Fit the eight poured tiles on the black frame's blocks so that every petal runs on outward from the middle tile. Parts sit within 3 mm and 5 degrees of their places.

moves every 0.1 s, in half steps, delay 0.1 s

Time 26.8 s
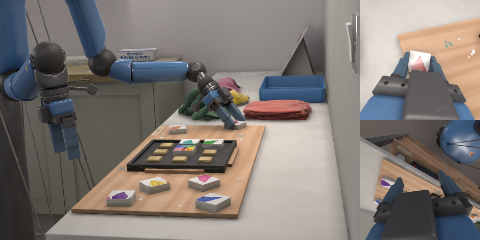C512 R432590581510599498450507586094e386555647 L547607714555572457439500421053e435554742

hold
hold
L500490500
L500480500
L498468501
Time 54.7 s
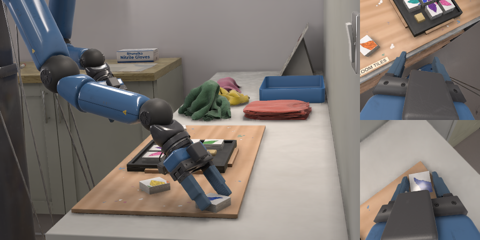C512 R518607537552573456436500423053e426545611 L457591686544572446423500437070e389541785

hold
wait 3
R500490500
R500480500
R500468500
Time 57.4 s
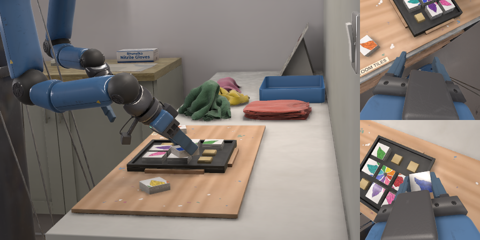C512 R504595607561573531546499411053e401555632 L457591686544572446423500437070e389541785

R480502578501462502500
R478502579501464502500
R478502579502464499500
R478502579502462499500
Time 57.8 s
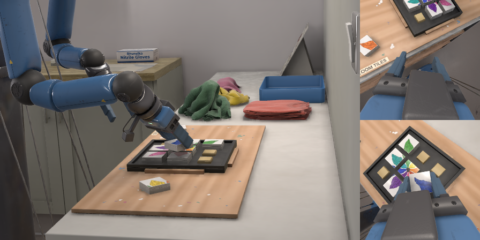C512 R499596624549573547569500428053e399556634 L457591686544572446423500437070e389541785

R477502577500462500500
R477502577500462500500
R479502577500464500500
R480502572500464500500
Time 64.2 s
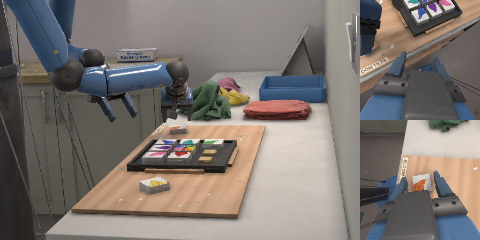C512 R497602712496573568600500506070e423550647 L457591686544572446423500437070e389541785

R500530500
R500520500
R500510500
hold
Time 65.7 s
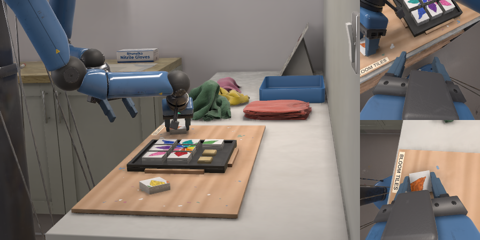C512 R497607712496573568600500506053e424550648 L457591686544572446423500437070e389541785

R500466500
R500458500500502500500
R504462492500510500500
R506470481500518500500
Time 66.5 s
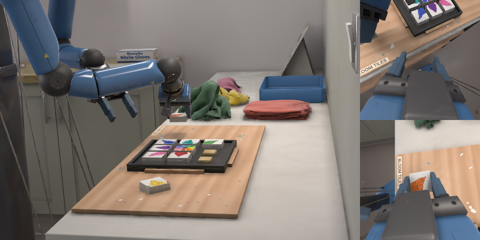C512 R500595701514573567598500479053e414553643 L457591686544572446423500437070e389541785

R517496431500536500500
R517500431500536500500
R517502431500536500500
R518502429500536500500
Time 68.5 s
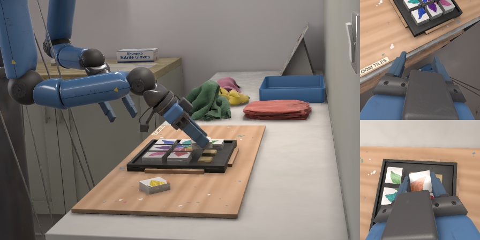C512 R517597620568573498497500400053e398556636 L457591686544572446423500437070e389541785

R507502451500530500500
R503502465500524500500
R502500480500514500500
R500498494500506500500
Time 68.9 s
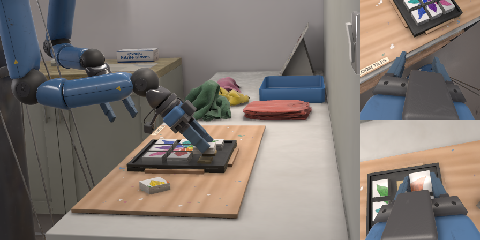C512 R518598612567573486480500402053e400556636 L457591686544572446423500437070e389541785

hold
R500500500
hold
hold
R498510501
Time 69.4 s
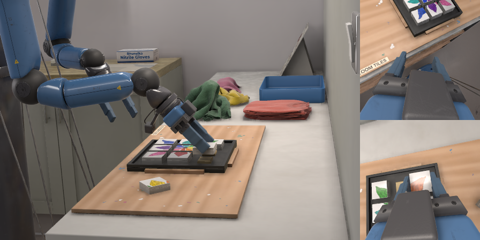C512 R518598612566573486479500402053e400556636 L457591686544572446423500437070e389541785

R498520501
R498522501
R500520500
R500518500
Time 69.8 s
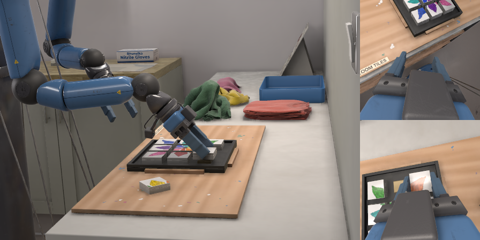C512 R518602612566573486479500402053e400556636 L457591686544572446423500437070e389541785

R500512500
R500510500
R500508500
hold
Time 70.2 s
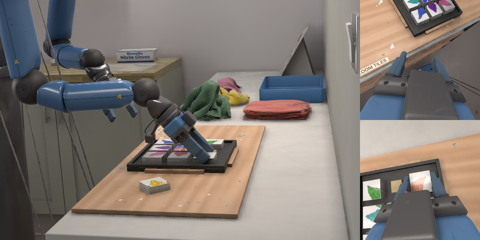C512 R518604612567573486479500402053e400556636 L457591686544572446423500437070e389541785

R498504501
R498504501500500500500
hold
R500500500
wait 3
R500500500500500500510
R500500500500500500505
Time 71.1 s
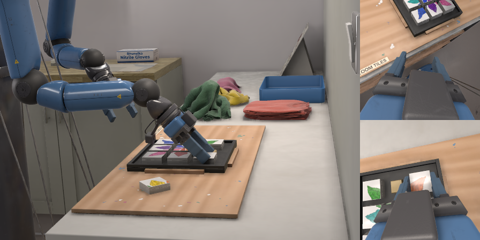C512 R518604612567573486479500402053e400556636 L457591686544572446423500437070e389541785

hold
hold
hold
hold
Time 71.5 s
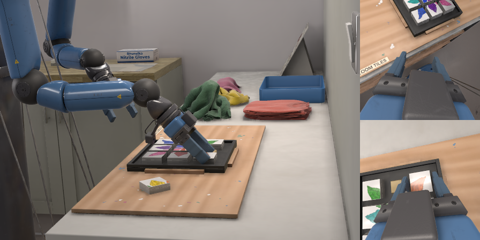C512 R518604612566573486479500402058e400556636 L457591686544572446423500437070e389541785

hold
R500494500
R498486501
R498474501
R500462500
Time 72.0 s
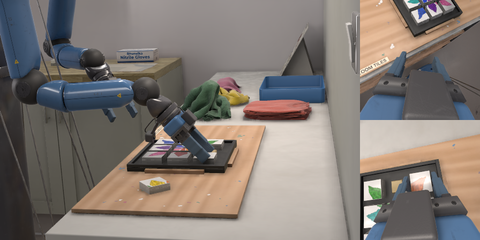C512 R518602612566573486479500402058e400556636 L457591686544572446423500437070e389541785

R496464493500494500500
R485478482500484500512
R471488463500474500500
R456490445500468500500
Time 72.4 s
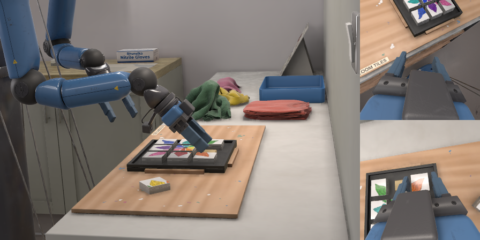C512 R515596609567573491487500401058e398556635 L457591686544572446423500437070e389541785

R445494430500466500500
R438498422500464500500
R437502420498464501500
R437506420498464501500
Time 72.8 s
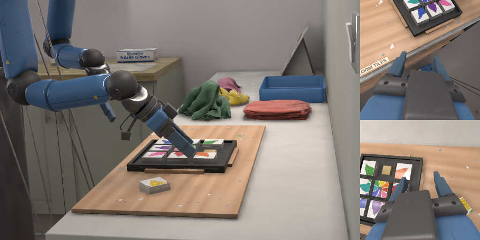C512 R503595593567573510514500401070e398556633 L457591686544572446423500437070e389541785

R439508423498464501500
R442508429499464503500
R454506444501470502500
R466504461501476502500
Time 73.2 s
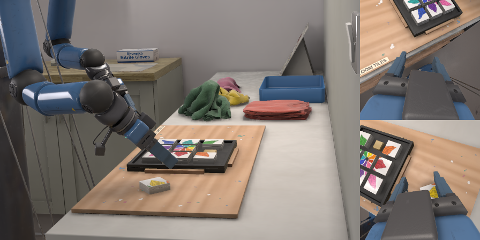C512 R490596577562573527540500408070e404554623 L457591686544572446423500437070e389541785

R480502479498484501500
R493502492498492501500
hold
R499500498
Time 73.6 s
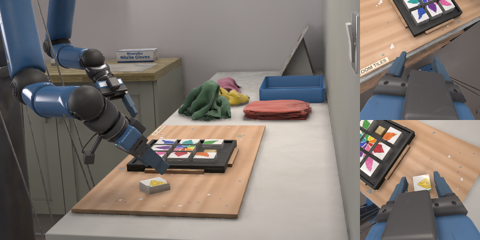C512 R486597573559573533549500413070e405553619 L457591686544572446423500437070e389541785

hold
R500500500
hold
R500512500
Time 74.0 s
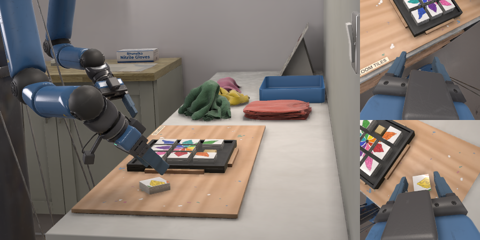C512 R486597573559574533549500413070e405553619 L457591686544572446423500437070e389541785

R500526500
R500536500
R500538500
R500532500
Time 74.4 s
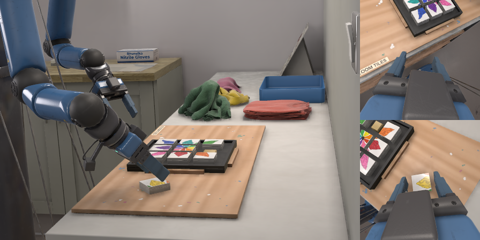C512 R486603573559574533549500413070e406553618 L457591686544572446423500437070e389541785

R500522500
R500512500
hold
hold
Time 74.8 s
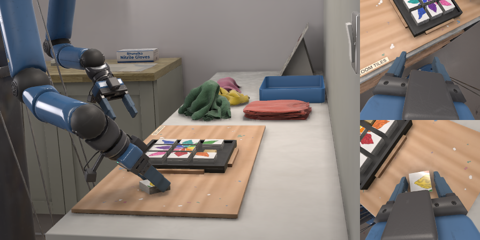C512 R486608573559574533549500413070e406553618 L457591686544572446423500437070e389541785

R500498500500502500474
hold
hold
hold
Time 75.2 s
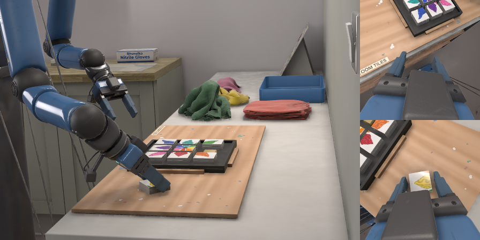C512 R486607573559574533548500412070e406553618 L457591686544572446423500437070e389541785

hold
hold
hold
hold
R498490501
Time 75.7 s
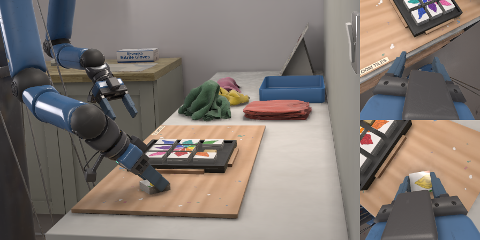C512 R486607573559574533548500412053e406553618 L457591686544572446423500437070e389541785

R498480501
R500468500
R503458501
R506462504500508500500
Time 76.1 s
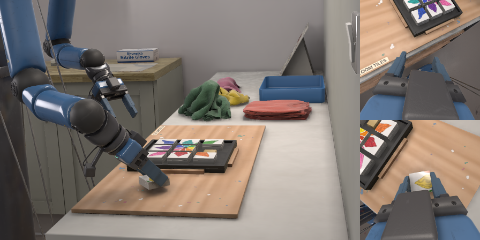C512 R486602573559574532548500412053e405553619 L457591686544572446423500437070e389541785

R507472508500518500500
R513478513500528500500
R518480522500534500500
R522486527500536500500
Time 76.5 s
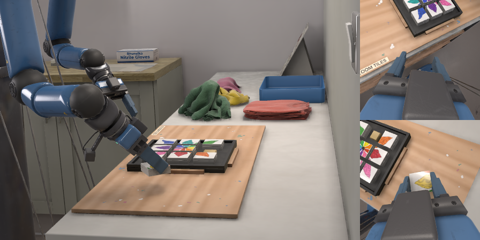C512 R488596575563574522533500406053e401555626 L457591686544572446423500437070e389541785

R522492528501536497500
R523496530501536497500
R523498530500536500500
R522500528500536500500
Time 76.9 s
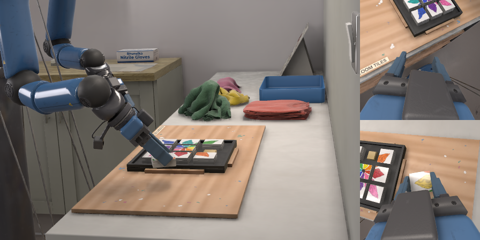C512 R493595582567574504506500400053e395556635 L457591686544572446423500437070e389541785

R522500528500536500500
R521500531500536500500
R521502531500536500500
R520500529499538498500
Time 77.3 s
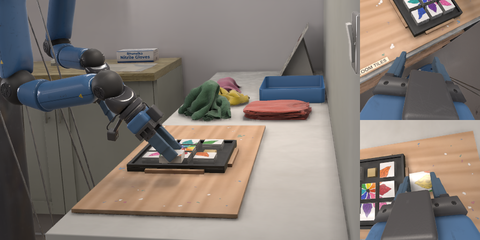C512 R498595588566574485478500402053e391556638 L457591686544572446423500437070e389541785

R520500529502538499500
R518502530502536499500
R518502530500536500500
R518502530500536500500
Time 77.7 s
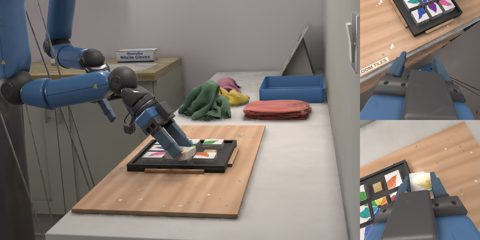C512 R502595595559574467452500412053e392556637 L457591686544572446423500437070e389541785

R518500530502536499500
R518502530502536499500
R518502530500538500500
R517502532500538500500
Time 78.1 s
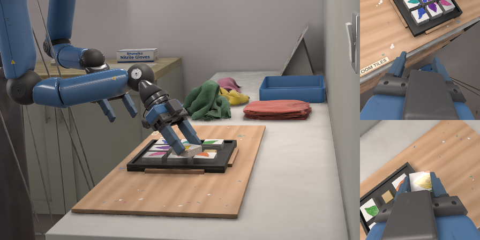C512 R507595602548574452429500429053e400556637 L457591686544572446423500437070e389541785

R517502532502536499500
R517502532503536501500
R515502533501536502500
R515502533500536500500
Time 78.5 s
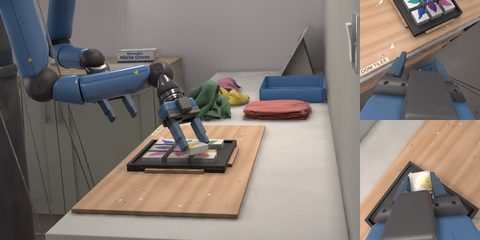C512 R510596609532574441412500452053e413554639 L457591686544572446423500437070e389541785

R515502533500536500500
R518502534500536500500
R516502535502536499500
R516502535502536499500
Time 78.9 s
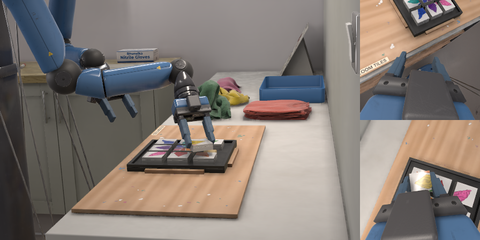C512 R514597616515573434402500478053e428549643 L457591686544572446423500437070e389541785

R516502535501536502500
R515502533501536502500
R513502532502536499500
R508502525502530499500
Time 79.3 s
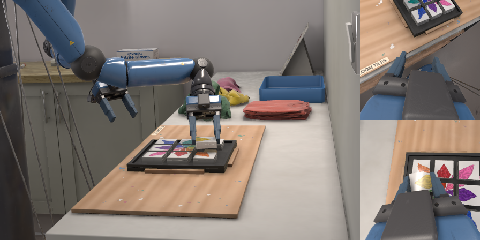C512 R517597624496573432400500506053e445539648 L457591686544572446423500437070e389541785

R506500517500522500500
R503500509500514500500
hold
R500500500502502499500
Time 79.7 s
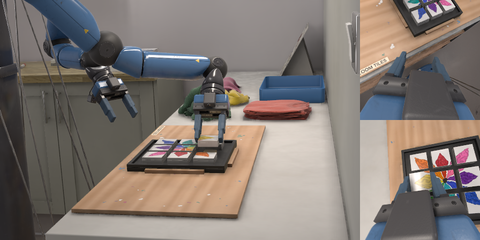C512 R519597627486574434402500521053e452533650 L457591686544572446423500437070e389541785

hold
hold
R497510499
R497522499
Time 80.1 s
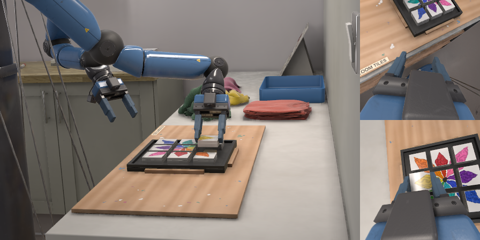C512 R519598627485574434402500521053e452533650 L457591686544572446423500437070e389541785

R499524498
R500520500
R500514500
R500512500
